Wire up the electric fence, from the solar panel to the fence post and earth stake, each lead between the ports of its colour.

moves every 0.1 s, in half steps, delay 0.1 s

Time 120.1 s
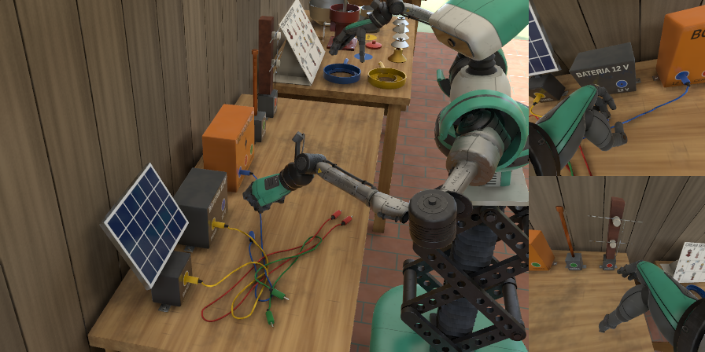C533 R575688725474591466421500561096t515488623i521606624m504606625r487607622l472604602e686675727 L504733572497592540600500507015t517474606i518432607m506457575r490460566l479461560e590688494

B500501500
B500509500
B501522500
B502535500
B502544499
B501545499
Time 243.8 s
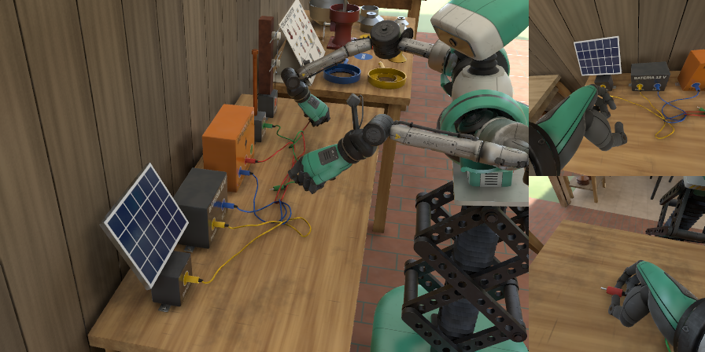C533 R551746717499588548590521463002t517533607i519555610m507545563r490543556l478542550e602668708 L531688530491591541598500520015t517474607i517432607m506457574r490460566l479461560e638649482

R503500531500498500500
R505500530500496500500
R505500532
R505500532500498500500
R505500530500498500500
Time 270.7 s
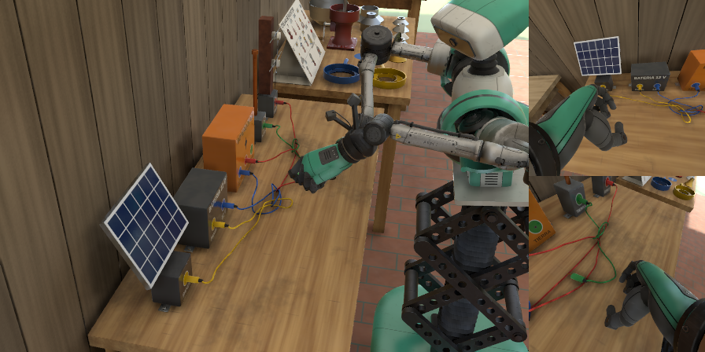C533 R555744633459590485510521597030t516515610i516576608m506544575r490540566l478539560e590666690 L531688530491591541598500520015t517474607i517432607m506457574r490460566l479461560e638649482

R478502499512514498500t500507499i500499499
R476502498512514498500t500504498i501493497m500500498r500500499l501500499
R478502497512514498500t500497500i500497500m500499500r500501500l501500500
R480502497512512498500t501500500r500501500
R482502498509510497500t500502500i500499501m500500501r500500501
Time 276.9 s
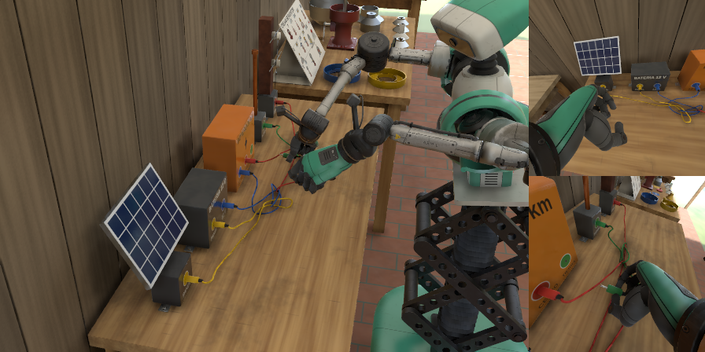C533 R524743645462593498527513595003t518534606i519558608m506545562r490543556l478542550e586668681 L531688530491591541598500520015t517474607i517432607m506457574r490460566l479461560e638649482

R457510535485506501500t500508496i501492495
R465510521492502501500t500510495i501490494
R468506512t501511494i502489494
R471504508t501510495i502490495
R482502504t501506498i501494498
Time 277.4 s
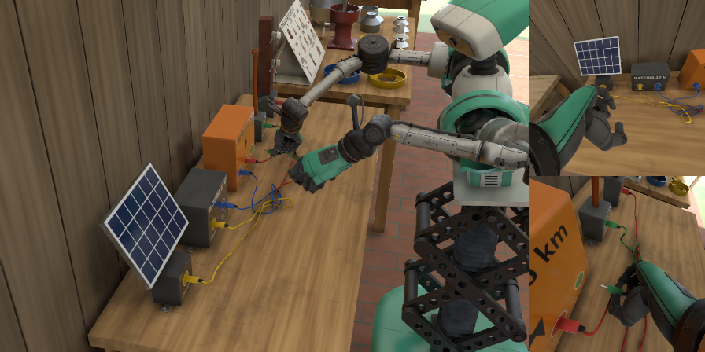C533 R513746653463592489533524591003t517534606i518558608m506545562r490543556l478542550e587671683 L531688530491591541598500520015t517474607i517432607m506457574r490460566l479461560e638649482

hold
Ri501494497
hold
hold
hold
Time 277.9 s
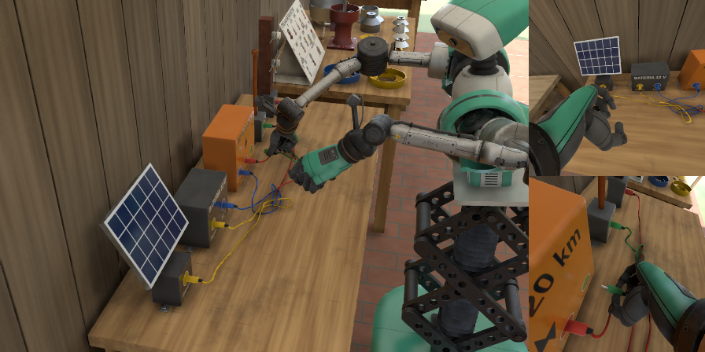C533 R511746654463592489532524592003t518534606i518558608m506545562r490543556l478542550e587672681 L531688530491591541598500520015t517474607i517432607m506457574r490460566l479461560e638649482

hold
R486500503
R474500505500498500500
R472500504500496500500
R476498504
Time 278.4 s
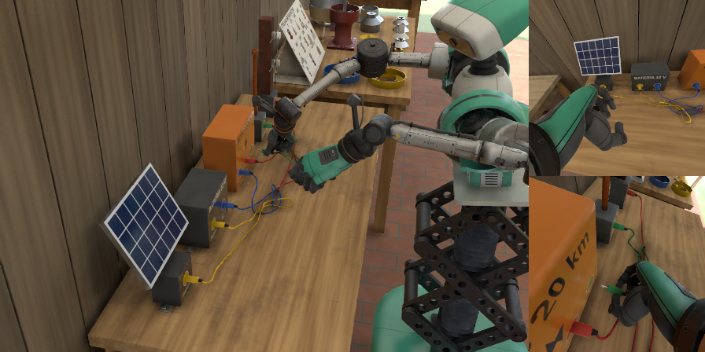C533 R508746655463592489532524592003t518534606i519558608m506545562r490543556l478542550e586673679 L531688530491591541598500520015t517474607i517432607m506457574r490460566l479461560e638649482

R482498504
R485496505
R489494504
R490494502
R492496503
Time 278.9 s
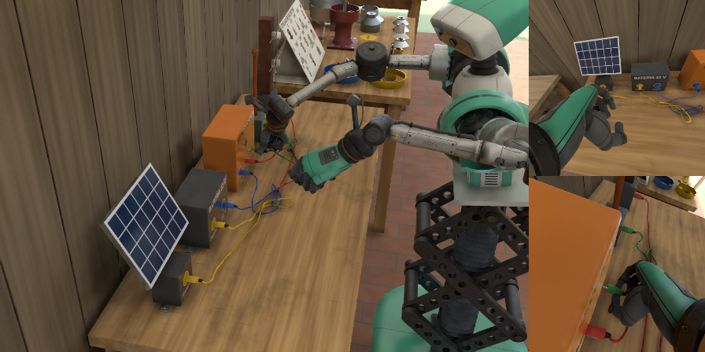C533 R503746656463592488531524592003t518534606i519558608m506545562r490543556l478542550e585674676 L531688530491591541598500520015t517474607i517432607m506457574r490460566l479461560e638649482

Rt501508497i501492496
Rt501509496i502491495
Rt501510495i502490494
Rt501511495i502489494
Rt502512494i502488493
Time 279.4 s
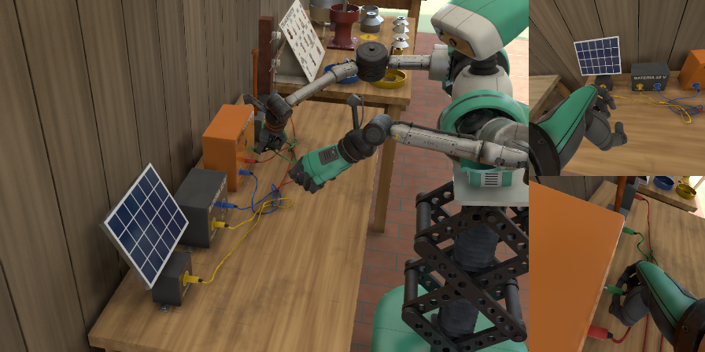C533 R503745656463592488531524592003t517534606i519558608m506545562r490543556l478542550e585674675 L531688530491591541598500520015t517474607i517432607m506457574r490460566l479461560e638649482

Rt502513494i503487493
hold
Rt502515492i502485491m500500501l500500501
Rt503522486i503478485r500500501
Rt504524484i503477483
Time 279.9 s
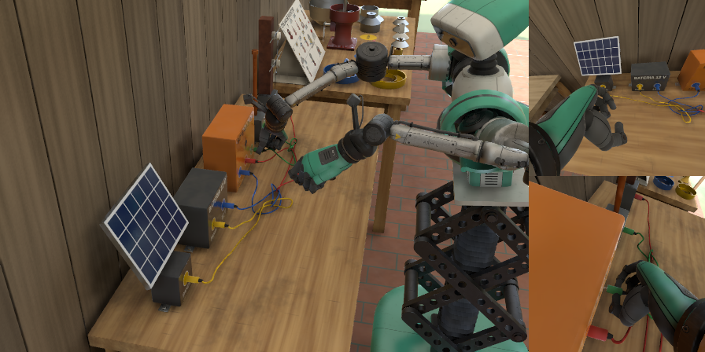C533 R503745656463592488531524592002t517535606i521558608m506545563r490543556l478542551e585674675 L531688531491591541598500520015t517474607i517432607m506457574r490460566l479461560e638649482

hold
Rt503521487i504480486m500500499r500500499l500500499
Rt503517490i504483490m500500498r500501498l500501498
R498500501500502500500t502512493i503487493
R490498502500506500500t502512494i503488494
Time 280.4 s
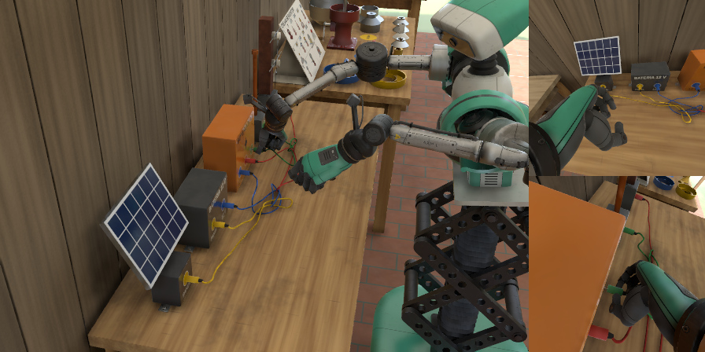C533 R502745656463592488531524592002t517535606i518558608m506545562r490544555l478542550e585674675 L531688530491591541598500520015t517474607i517432607m506457574r490460566l479461560e638649482

R481496500500508500500t502513493i503487492l501500501
R475496501500510500500t503516491i503484490m500500501r500499501
R472496499501510502500t504518490i500482488
R479496501501506502500t505520488i504480486
Rt506521487i505477484
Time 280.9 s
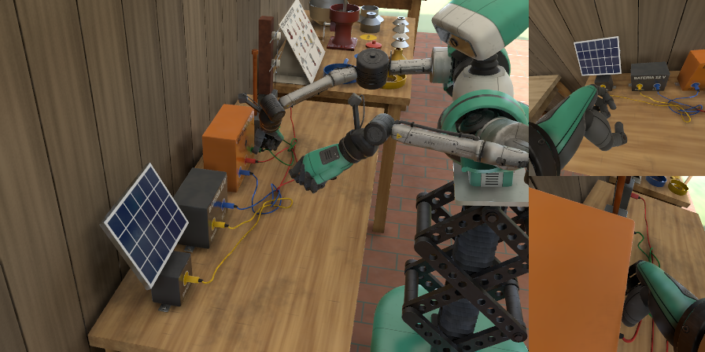C533 R499745656462592492539524589001t513536605i518559608m506545562r490543556l478542551e584676667 L531688531491591541598500520015t517474607i517432607m506457574r490460566l479461560e638649482

Rt508523485i506475482
Rt508523485
hold
hold
R491498503500494500500
R497500503500488500500
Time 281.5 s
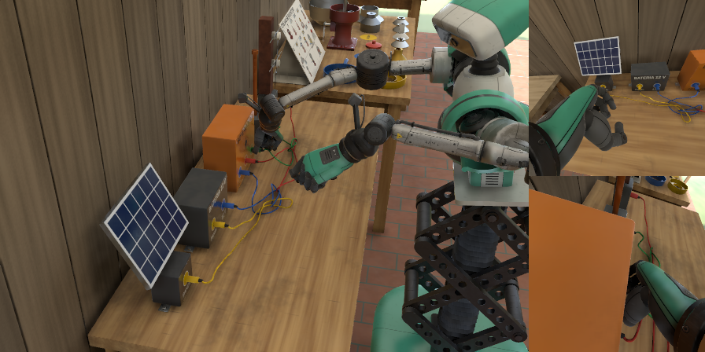C533 R499745656462592492539524589000t513537605i518559608m506545562r490543556l478542551e584676666 L531688530491591541598500520015t517474607i517432607m506457574r490460566l479461560e638649482

R501500504500486500500
R503500503502488499500
hold
R500500500499498498500i506476483l500499500
Rt505516491i504483488m500499503r500499502l500499502
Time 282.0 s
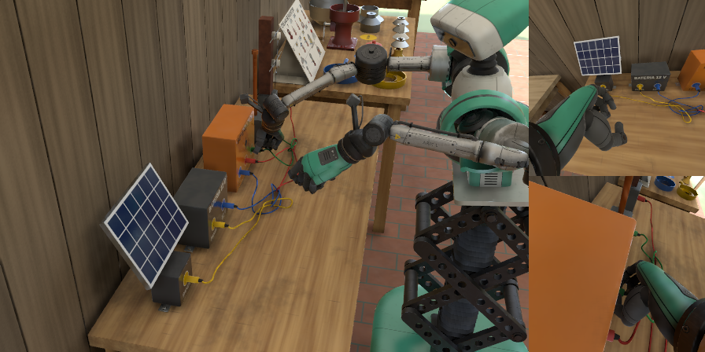C533 R500745656463592489531524592001t515536605i518559608m506545562r490543556l478542551e584674672 L531688530491591541598500520015t517474607i517432607m506457574r490460566l479461560e638649482

Rt503501498i501497496m500498507r500497504l501497504
Rt502491501i499508500m500500508r500498508l500499505
Rt502491501i499510500m500500509r500499505l501498507
Rt502489502i499510500m500500502r500500504
Rt500495501i499504500m500499504r500500503l501499503
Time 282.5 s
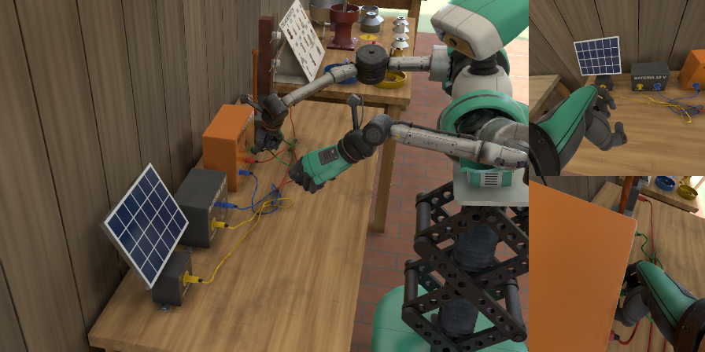C533 R500745656463592488531524592012t517528606i517566608m506544572r490541563l479539557e584675672 L531688530491591541598500520015t517474607i517432607m506457574r490460566l479461560e638649482

Rt500499500r500500504l500500501
R503498501r499500504
R519488500i500499500r499500503
R535476498
R550466497r500500499
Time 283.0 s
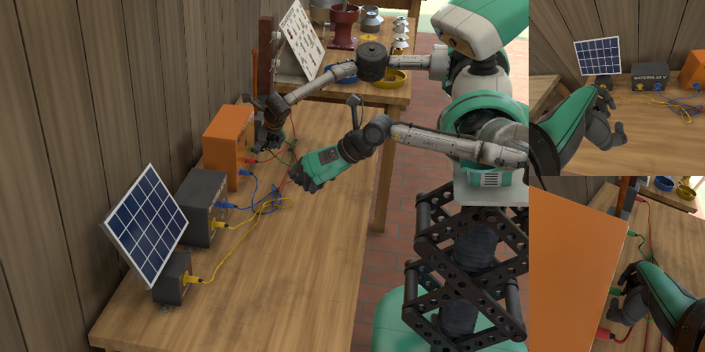C533 R502744656463592488531524592015t517526606i517568608m506543575r490540568l479539559e585673674 L530688530492591542598500520015t517474607i517432607m506457574r490460566l479461560e638649482

R554464497
R548468498
R537476497
R520486497
hold
